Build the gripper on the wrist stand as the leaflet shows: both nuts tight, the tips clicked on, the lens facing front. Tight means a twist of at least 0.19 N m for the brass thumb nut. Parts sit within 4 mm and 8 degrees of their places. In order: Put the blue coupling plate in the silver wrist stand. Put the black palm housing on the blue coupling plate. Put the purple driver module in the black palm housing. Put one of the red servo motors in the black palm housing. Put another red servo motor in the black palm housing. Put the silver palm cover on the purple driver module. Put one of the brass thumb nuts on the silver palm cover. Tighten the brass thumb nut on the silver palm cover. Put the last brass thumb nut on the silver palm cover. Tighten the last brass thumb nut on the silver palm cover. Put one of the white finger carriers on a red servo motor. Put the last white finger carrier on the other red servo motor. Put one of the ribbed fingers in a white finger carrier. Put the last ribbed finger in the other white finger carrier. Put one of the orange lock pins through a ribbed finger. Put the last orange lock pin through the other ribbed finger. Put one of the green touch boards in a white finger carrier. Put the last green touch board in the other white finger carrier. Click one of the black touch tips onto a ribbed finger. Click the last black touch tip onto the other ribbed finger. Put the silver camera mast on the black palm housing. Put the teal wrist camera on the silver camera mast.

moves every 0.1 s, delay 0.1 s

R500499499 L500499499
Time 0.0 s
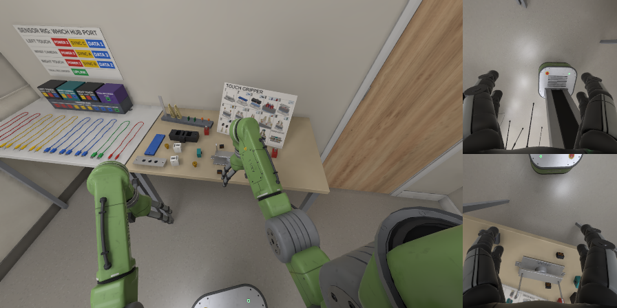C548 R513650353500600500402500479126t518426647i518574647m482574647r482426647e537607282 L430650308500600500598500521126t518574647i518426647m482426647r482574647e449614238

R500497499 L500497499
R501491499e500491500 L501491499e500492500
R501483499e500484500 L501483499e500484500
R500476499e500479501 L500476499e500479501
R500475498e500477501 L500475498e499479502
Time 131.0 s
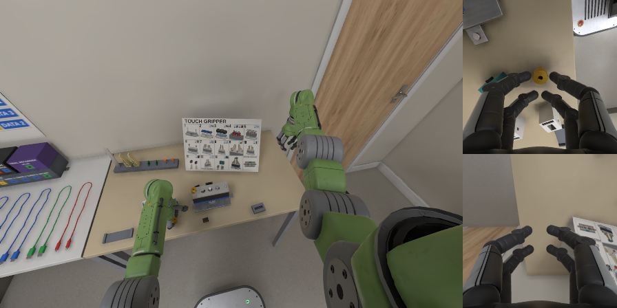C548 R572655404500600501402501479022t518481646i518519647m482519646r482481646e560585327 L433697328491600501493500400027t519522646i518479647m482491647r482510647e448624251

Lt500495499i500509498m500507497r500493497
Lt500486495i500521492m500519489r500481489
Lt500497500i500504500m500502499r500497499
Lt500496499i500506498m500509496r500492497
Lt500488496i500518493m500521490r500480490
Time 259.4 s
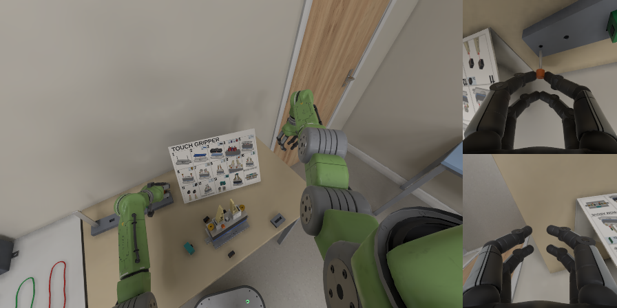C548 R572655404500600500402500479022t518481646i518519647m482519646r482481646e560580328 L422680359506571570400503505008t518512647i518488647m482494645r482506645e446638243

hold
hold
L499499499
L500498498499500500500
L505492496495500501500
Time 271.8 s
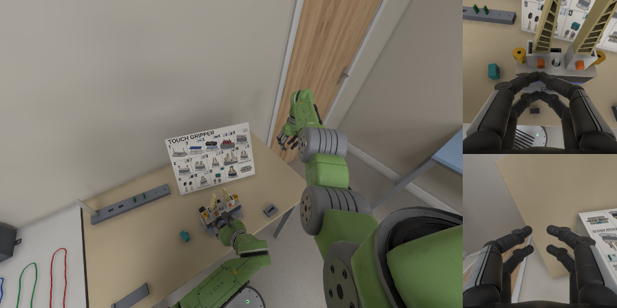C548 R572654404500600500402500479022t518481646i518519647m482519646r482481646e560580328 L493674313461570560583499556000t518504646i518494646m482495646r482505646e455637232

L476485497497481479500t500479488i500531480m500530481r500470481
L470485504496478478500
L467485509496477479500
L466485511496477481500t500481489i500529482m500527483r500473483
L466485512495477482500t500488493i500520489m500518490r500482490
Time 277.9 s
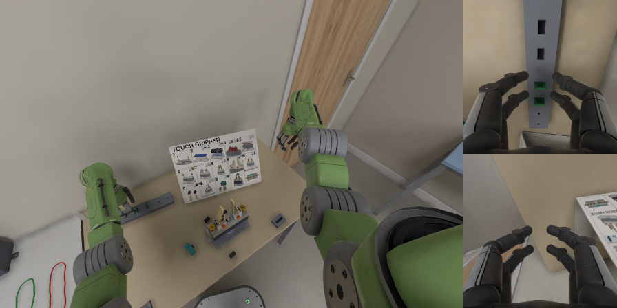C548 R572654404500600500402500479022t518481646i518519647m482519646r482481646e560580327 L386688337500600500454500589034t518526646i518475647m482475646r482525647e426623271

L500513499t500497501i500503501m500502501r500498501
L500506499t500498501i500502502m500496502r500504502
L500502499t500496501
Lt500495500i500505500
Lt500495500i500506500
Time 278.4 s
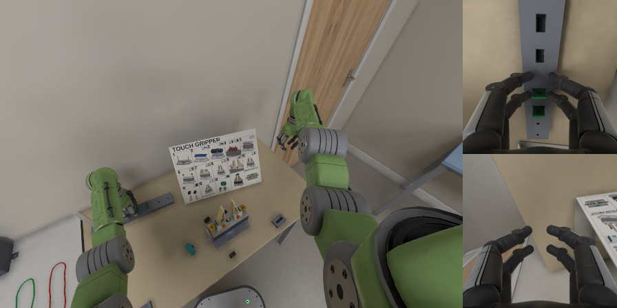C548 R572654404500600500402500479022t518481646i518519647m482519646r482481646e560580327 L386694337500600500455500589019t518519647i518483647m482478646r482521647e426624271

Lt500495500i500506500
Lt500495500i500506500
Lt500495500i500506500
Lt500495500i500506500
Lt500495500
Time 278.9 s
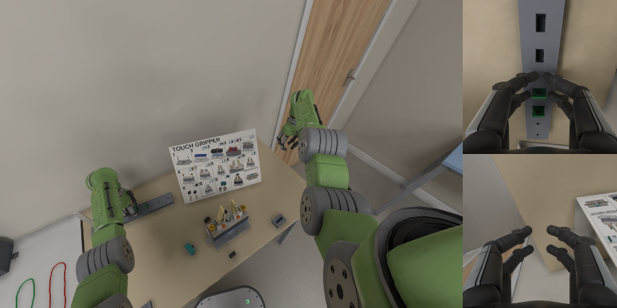C548 R572654404500600500402500479022t518481646i518519647m482519646r482481646e560580327 L386694338500600500454500589003t518510647i518492647m482478646r482522647e426624271

Li500502499m500501500r500499500
Lt500493497i500511495m500511497r500489497
Lt500497499i500502499m500502500r500498500
Lm500500501r500499501
Lt500496498i500506497m500503499r500497499
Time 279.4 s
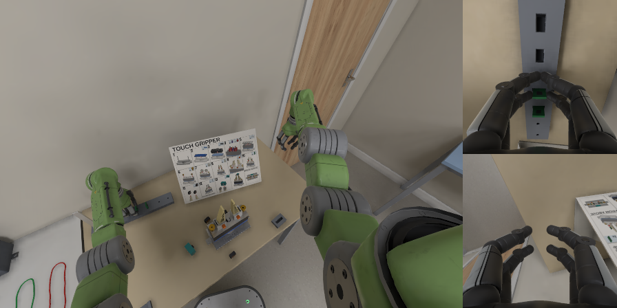C548 R572654404500600500402500479022t518481646i518519647m482519646r482481646e560580327 L386694338500600500454500589000t518507647i518494647m482481646r482518646e426624271

Li500507497
Lt500495498i500508497m500504499r500495498
L500498498m500504499r500496499
L500490498
L500481499t500496498i500507497
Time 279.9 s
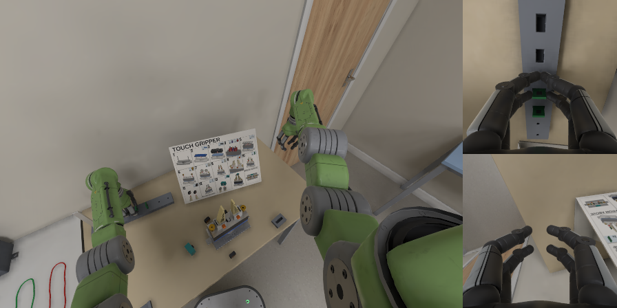C548 R572654404500600500402500479022t518481646i518519647m482519646r482481646e560580327 L386694337500600500455500589000t518506647i518494647m482481646r482518646e426624271

L500477499i500506497
L501480498
L500488498t500497498
L500495499
hold
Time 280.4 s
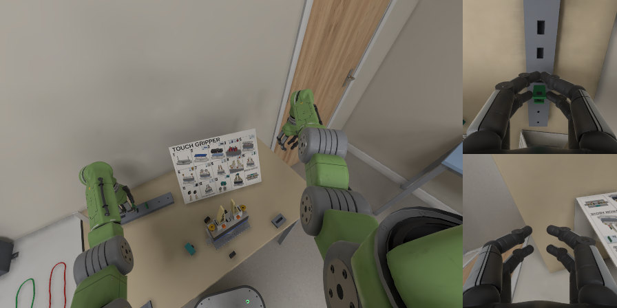C548 R572654404500600500402500479022t518481646i518519647m482519646r482481646e560580327 L386685337500600501455499589000t518507646i518494647m482481646r482518646e426622270

Li500505498
hold
hold
hold
Lt500497499
hold
hold
hold
Lt500497498i500504498
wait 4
L508493497t500498499
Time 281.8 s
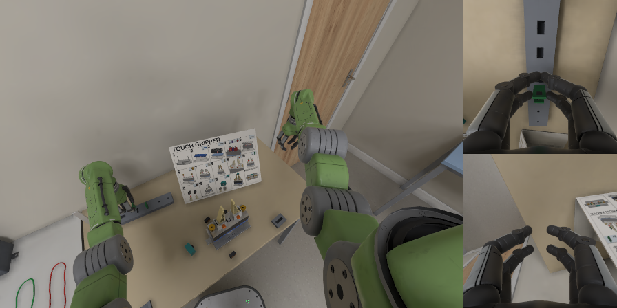C548 R572654404500600500402500479022t518481646i518519647m482519646r482481646e560580327 L387685337500600500454500589000t518507646i518495647m482481646r482518646e426622270

L518486494
L532484490
L543484487500499500500
L549484485500498500500
L550485485
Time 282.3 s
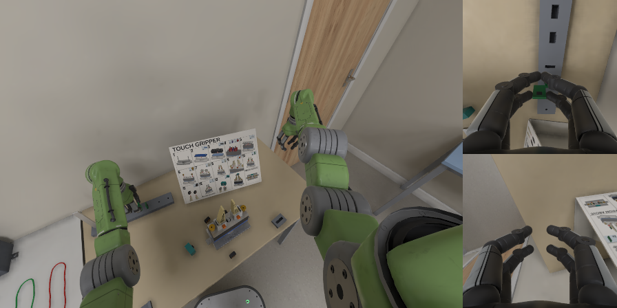C548 R572654404500600500402500479022t518481646i518519647m482519646r482481646e561580327 L399679334499600501454499589000t518508646i518495646m482481646r482518646e434623264

L550487486499499499500
L550488486499498498500
L550487486
L550487485499499499500
L550487485499499499500
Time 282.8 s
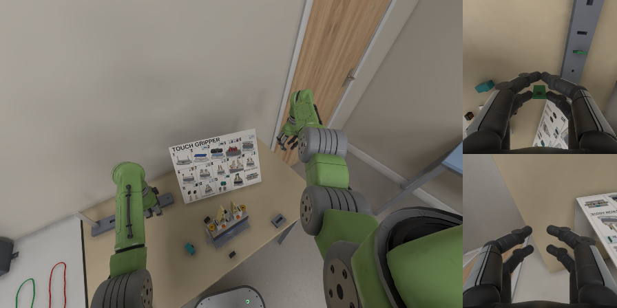C548 R572654404500600500402500479022t518481646i518519647m482519646r482481646e560580328 L426671327499600502451498587000t518508646i518495646m482481646r482518646e445622252

L550487485499498499500
L550487485
L550488486499499499500
L550488486499499499500e507495493
L549487485499498499500e507499496
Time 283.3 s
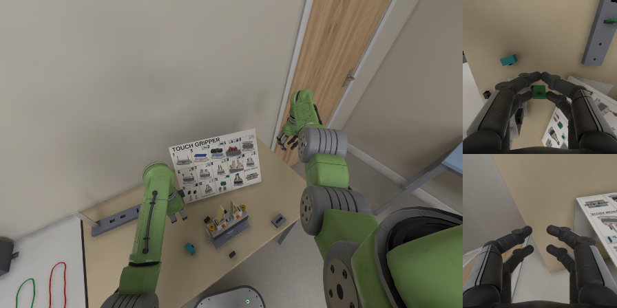C548 R572654404500600500402500479022t518481646i518519647m482519646r482481646e560580328 L453664320498600501449498586000t518508646i518495646m482481646r482518646e451618243

L548488485e507499498
L545490486499499498500e507496501
L537492489e506497502
L528494491500499499500e505500503
L519500493e504503503
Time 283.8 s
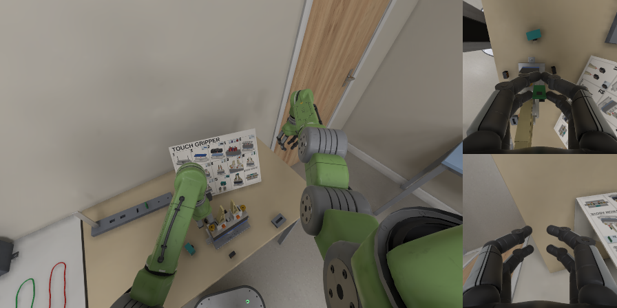C548 R572654404500600500402500479022t518481646i518519647m482519646r482481646e560580328 L477658313499600501447499585000t518508646i518495646m482481646r482518646e455617241

L513504495
L506504497
hold
hold
Li500503498
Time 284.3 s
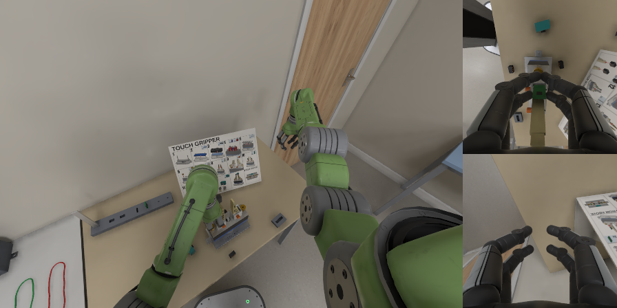C548 R572653404500600500402500479022t518481646i518519647m482519646r482481646e560580328 L483658311499600501446499584000t518508646i518495646m482481646r482518646e456617242

hold
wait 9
L501500498500499500500
L502501497
L501502497
L499502498
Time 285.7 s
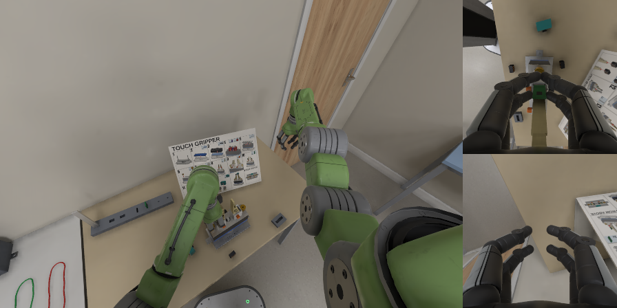C548 R572653404500600500402500479022t518481646i518519647m482519646r482481646e560580328 L484658311499600501446499584000t518507646i518494646m482481646r482518646e456617242

L499503498
L499503499
hold
hold
hold
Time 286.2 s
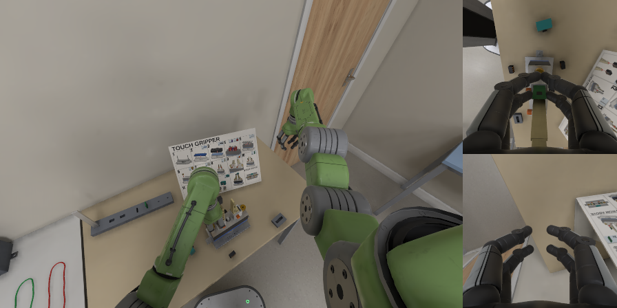C548 R572653404500600500402500479022t518481646i518519647m482519646r482481646e560580328 L484660311499600501446499584000t518507646i518494646m482481646r482518646e456618241

hold
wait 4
L499504498
L499508498
L499510498i500504499
L499508499501500500500
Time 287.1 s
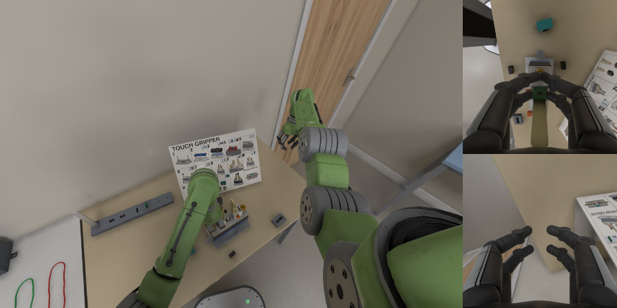C548 R572653404500600500402500479022t518481646i518519647m482519646r482481646e560580328 L484662310500600500446499584000t518507646i518494646m482481646r482518646e456619241

L499505498
hold
Li500504498
hold
hold
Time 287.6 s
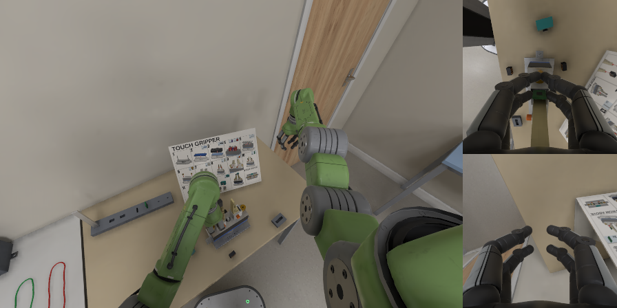C548 R572653404500600500402500479022t518481646i518519647m482519646r482481646e560580328 L484664310500600501446499584000t518508646i518495646m482481646r482518646e456621240

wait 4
Lt500498499i500503499
Lt500503500i500497500m500501500r500499500
Lt500513500i500486501m500497500r500503500
Lt500519501i500479501m500494501r500506501
Li500482500m500494500r500507500
Lr500505500
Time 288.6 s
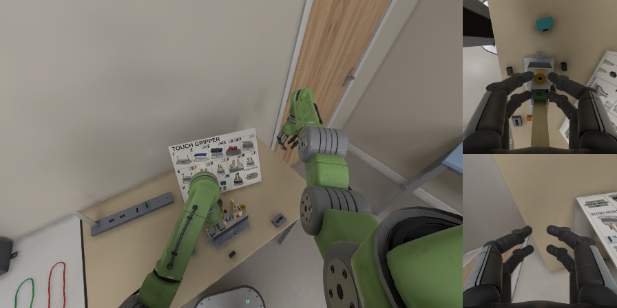C548 R572653404500600500402500479022t518481646i518519647m482519646r482481646e560580328 L484664310499600501446499584027t518523647i518480647m482477646r482522647e456621240

Lt500502500i500496500r500502500
Li500499500
Lt500499500
Li500501500
hold
Lt500499500
Li500501500
L499498499
L499488499
L496479501500496500500t500502500i500498500m500498501r500502500
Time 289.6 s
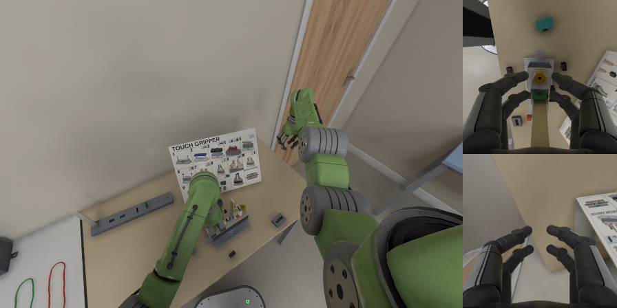C548 R572653404500600500402500479022t518481646i518519647m482519646r482481646e560580328 L484664310499600501446499584035t518525647i518474647m482475646r482525647e456621240

L484479506500482499500e500489507
L470486512500469499500m500499500e498496509
L463496515500462500500e496500509
L461504516500460500500e495500509
L462509515500459500500e495501508
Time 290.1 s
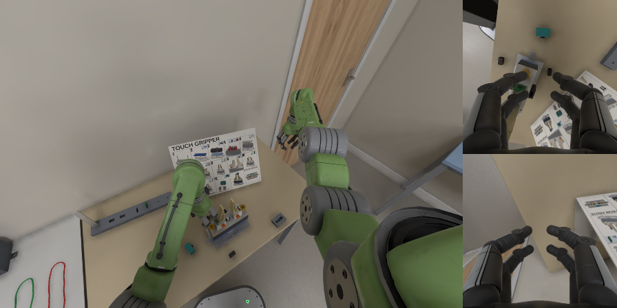C548 R572653404500600500402500479022t518481646i518519647m482519646r482481646e560579328 L473656316500600501417499556039t518527647i518473647m482473647r482527647e455617243

L462511515501459500500e494502509
L462513515501459500500e494502510
L462513516501459500500e493502512
L462513516501460500500
L462513516501460500500
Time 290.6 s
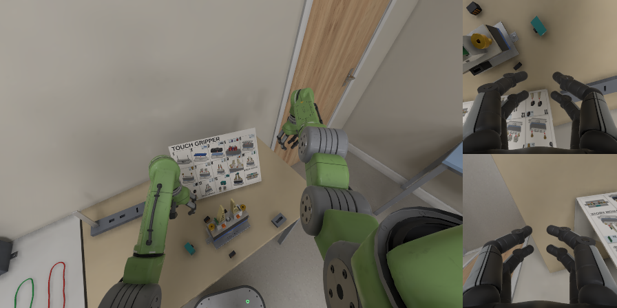C548 R572653404500600500402500479022t518481646i518519647m482519646r482481646e560579328 L453662325500600501402501482039t518527647i518473647m482473646r482527647e451617249

L462513516501459500500
L462513515501459500500
L462513515501460500500
L462513516501460500500
L462513516501459500500
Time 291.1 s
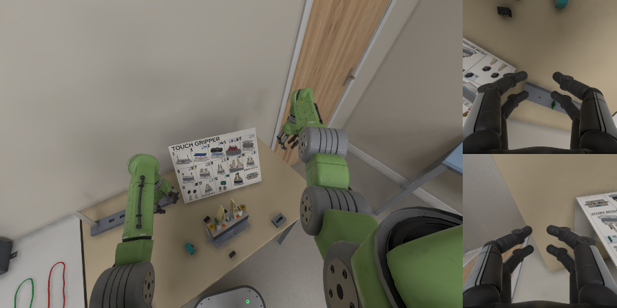C548 R572653404500600500402500479022t518481646i518519647m482519646r482481646e560579327 L433670334501600501442501419039t518527647i518473647m482473646r482527647e446616257

L463513516501460500500
L463513516501460500500
L464513515501461500500
L470512513501467500500
L476510510501474500500
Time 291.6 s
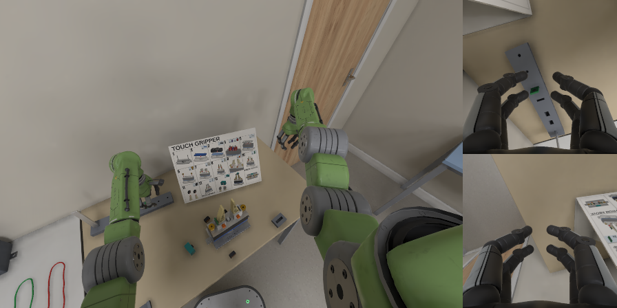C548 R572653404500600500402500479022t518481646i518519647m482519646r482481646e560579327 L412677343501600501515501401039t518527647i518473647m482473646r482527647e437613269

L483511507501481501500
L489511504501487501500
L495507502
hold
L500500499501500500500
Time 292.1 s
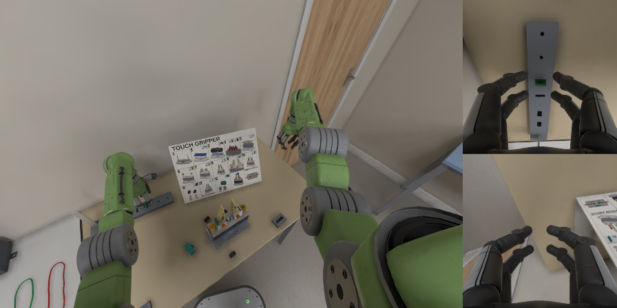C548 R572653404500600500402500479022t518481646i518519647m482519646r482481646e560579327 L404683347501600501545501411039t518527647i518473647m482473646r482527647e433612274

hold
L500501498t500497500i500503500m500502500r500497500e500494502
Re500496502 L502508498t500496499i500505499m500505499r500495499e500498503
L502516497t500490497i500514496m500514496r500485496
L501520497t500498500i500503500m500502500r500497500
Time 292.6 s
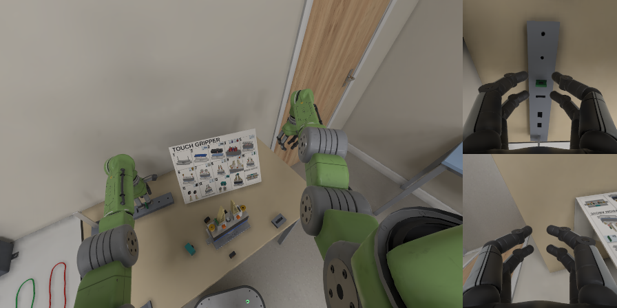C548 R572654404500600500402500479022t518481646i518519647m482519646r482481646e560580327 L404686347501600502546501411034t518525646i518475647m482475646r482525647e433613274

L500518499500500500500t500494499i500508498m500507498r500492498
L500513499t500502502i500498502m500498502r500502502
L500506499t500497501i500502501m500497501r500502501
Lt500497501i500501502
Lt500495500i500504501m500498501
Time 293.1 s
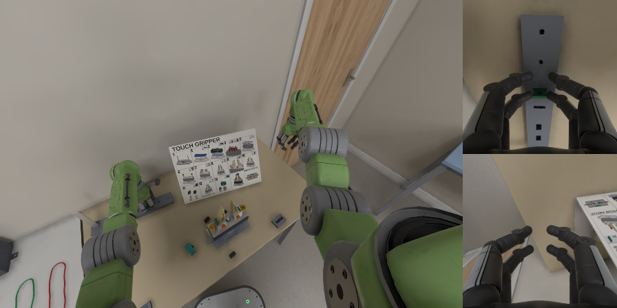C548 R572654404500600500402500479022t518481646i518519647m482519646r482481646e560579327 L404694346501600501545501411022t518520647i518482646m482480646r482520646e432615275

L500500498t500495500i500505500r500501500
Lt500495500i500506500
Lt500495500i500506500
L500499499t500495500i500505500
Lt500495500i500506500
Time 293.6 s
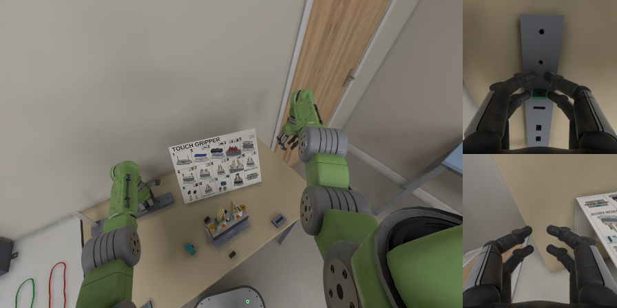C548 R572654404500600500402500479022t518481646i518519647m482519646r482481646e560579327 L404694346501600502545501411007t518511647i518489647m482478647r482521646e432616275

Lt500495500i500506500
Lt500498499i500504498m500504499r500497499
Lt500490495i500515492m500518494r500483495
Lt500497500i500503499m500502500r500499500
Lt500499500i500501500m500500501r500501500
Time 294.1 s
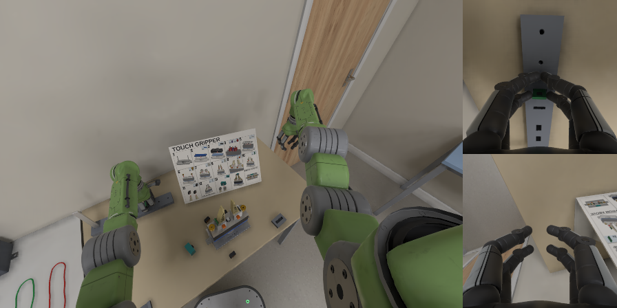C548 R572654404500600500402500479022t518481646i518519647m482519646r482481646e560579327 L405694346501600502545501411000t518506646i518495646m482482646r482518646e432616275

Lt500498499i500505498m500503499r500497499
hold
Lt500496498i500507497m500505498r500495499
L500497499
L500489499i500506498
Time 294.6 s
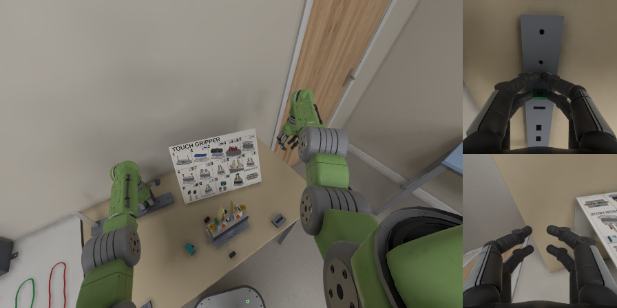C548 R572654404500600500402500479022t518481646i518519647m482519646r482481646e560579327 L405694346501600502545501411000t518507647i518494647m482482646r482519646e432616275

L500481498
L500478498
L500480498
L500488499t500497499i500505498m500504499
L500496499
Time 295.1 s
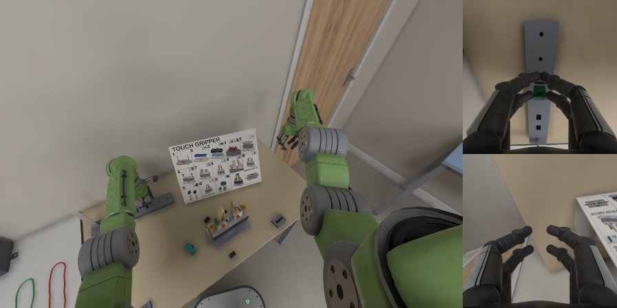C548 R572654404500600500402500479022t518481646i518519647m482519646r482481646e560579327 L405686346501600502545501411000t518507646i518494647m482482646r482518646e433613274

hold
L499499499t500497498
hold
hold
hold
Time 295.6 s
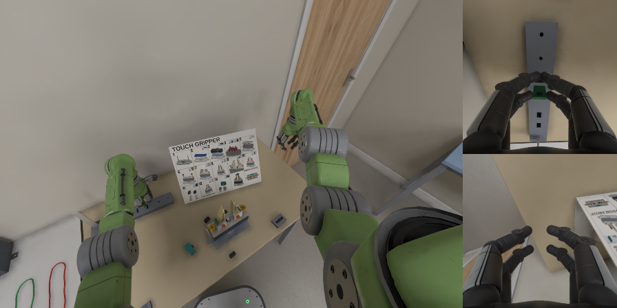C548 R572654404500600500402500479022t518481646i518519647m482519646r482481646e560579327 L404685346501600502545501411000t518507646i518494647m482482646r482518646e433612274

hold
hold
Li500504498
hold
Lt500497499
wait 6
Lt500498498
hold
hold
Lt500497499
hold
hold
hold
hold
Li500503498
hold
hold
L508491498500500501500t500498499
L518484498
L532481497500500501500
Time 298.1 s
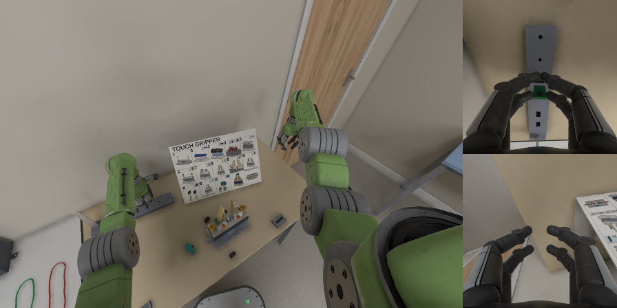C548 R572654404500600500402500479022t518481646i518519647m482519646r482481646e561579327 L407682346500600502545502411000t518507646i518494646m482482646r482518646e434612273

L544480497500500501500
L550481497500500502500
L551482497
L552482497499500501500
L551483497499500501500
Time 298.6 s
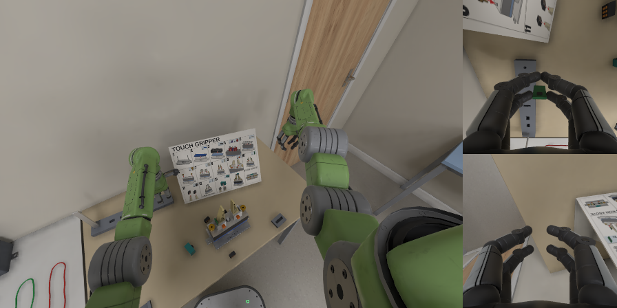C548 R572654404500600500402500479022t518481646i518519647m482519646r482481646e560579328 L431672346497600503546504411000t518507646i518494646m482482646r482518646e444609267

L551483497499500501500
L551482497499500501500
L551482497499500501500
L551482497500500501500
L551482497500500501500
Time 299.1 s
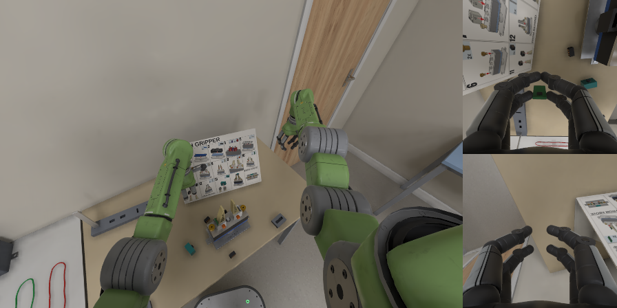C548 R572654404500600500402500479022t518481646i518519647m482519646r482481646e560579327 L459663344493600502545504411000t518507646i518494646m482482646r482518646e454604266

L551482497500500501500
L550482497500500501500
L550483497500500501500
L550483496499499501500
L550484494
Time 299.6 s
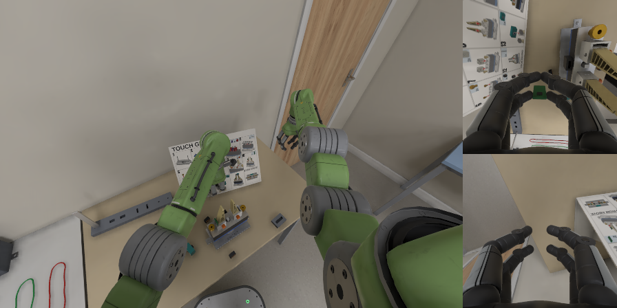C548 R572654404500600500402500479022t518481646i518519647m482519646r482481646e560579327 L487653343490599502545506411000t518507646i518494646m482482646r482518646e465597269

L548491487500498498500
L545499480500497495500
L534508473500496492500
L522515471500495491500
L512518478500496493500
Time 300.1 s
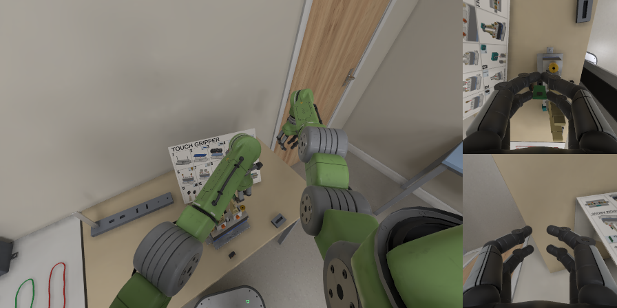C548 R572654404500600500402500479022t518481646i518519647m482519646r482481646e559579327 L510653334497600501551502414000t518507646i518494646m482482646r482518646e472593267

L505516488500498496500
L502510495
hold
hold
hold
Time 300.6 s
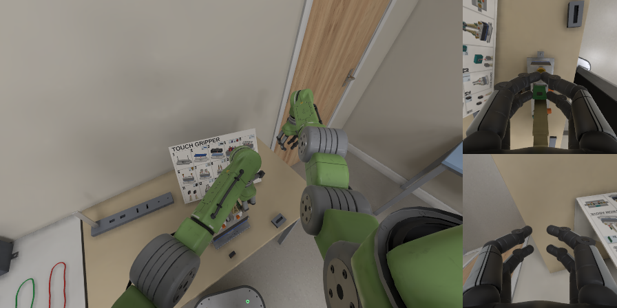C548 R572654404500600500402500479022t518481646i518519647m482519646r482481646e560579328 L513659330502600501553500415000t518507646i518494646m482482646r482518646e472597263

L498499498
hold
L497499498
L497499498
hold
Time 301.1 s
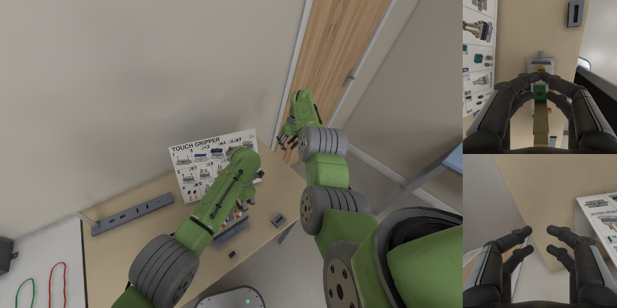C548 R572654404500600500402500479022t518481646i518519647m482519646r482481646e560579328 L513659330502600501553500415000t518507646i518494646m482482646r482518646e471597263

hold
hold
hold
hold
Lt500497499
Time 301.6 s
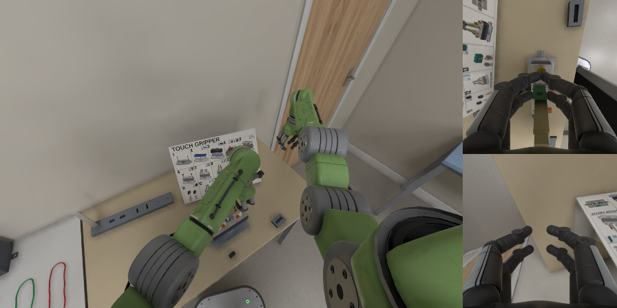C548 R572654404500600500402500479022t518481646i518519647m482519646r482481646e560579327 L512659330502600501553500415000t518507646i518494646m482482646r482518646e471597262

hold
L499499499
hold
Lt500498499
hold
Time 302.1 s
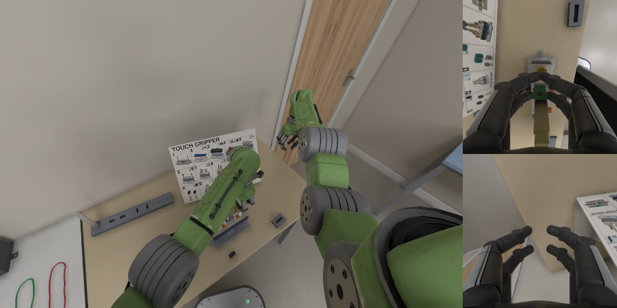C548 R572654404500600500402500479022t518481646i518519647m482519646r482481646e560579327 L512658330502600501553500415000t518507646i518494646m482482646r482518646e471597263

hold
L501500497499499500500
L502502497499499501500
Re500499501 L501503498e503506503
Re500498501 L500502499e501509502
Re500498502 L499503498e501508502
L499502498e501505502
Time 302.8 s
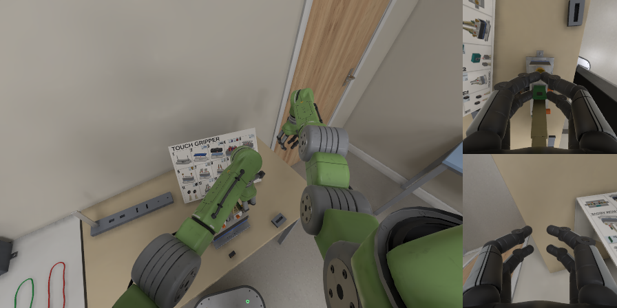C548 R572654404500600500402500479022t518481646i518519647m482519646r482481646e560578327 L513659329501600500554499416000t518507646i518494646m482482646r482518646e472598263

L498502498e501504502
hold
hold
hold
hold
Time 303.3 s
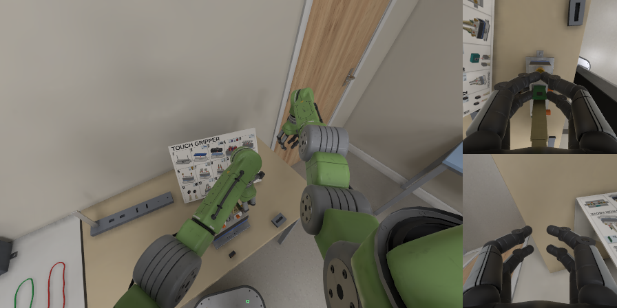C548 R572653404500600500402500479022t518481646i518519647m482519646r482481646e560578328 L513660329501600500554499416000t518507646i518494646m482482646r482518646e472599263

hold
L500500499
hold
hold
hold
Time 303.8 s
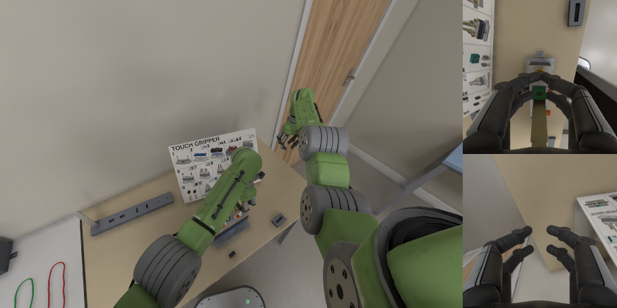C548 R572653404500600500402500479022t518481646i518519647m482519646r482481646e560578328 L513660329501600500554499416000t518507646i518494646m482482646r482518646e472599263

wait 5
L499503498
L499507498
L499509498
L499509498500499500500
hold
L499501499
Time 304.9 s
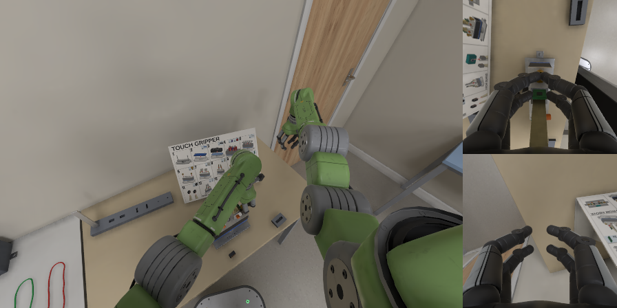C548 R572653404500600500402500479022t518481646i518519647m482519646r482481646e560578328 L513664329501600500554499416000t518507646i518494646m482482646r482518646e472601263

hold
hold
hold
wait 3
Lt500500499i500501499m500503499r500497499
Lt500509501i500491501m500499500r500501500
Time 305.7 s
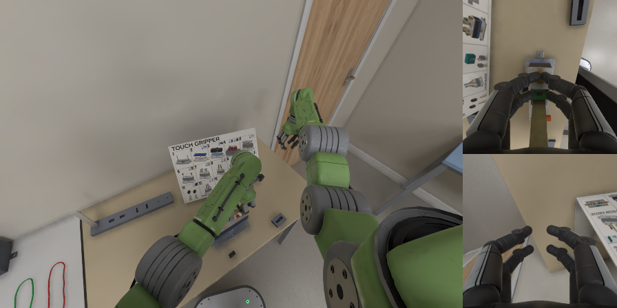C548 R572653404500600500402500479022t518481646i518519647m482519646r482481646e560578328 L513664329501600500555499416000t518507646i518494646m482482646r482518646e472601263

Lt500517501i500482501m500495500r500505500
Lt500517501i500481501m500494501r500506501
Lt500510500r500505500
Lr500503500
Li500498500
